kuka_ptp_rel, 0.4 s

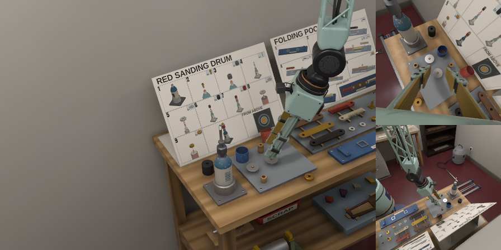R joints 38 36 141 0 -21 0, 528 -390 71, 33 -26 -91, -61 -79 0, 52. Torso joints 143. Camera 1191 562 994, -31 -75 -58, -89 44 -10

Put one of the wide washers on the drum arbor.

PTP_REL {A1 -0.02, A2 3.40, A3 0.28, A4 0.06, A5 -3.74, A6 -0.05}
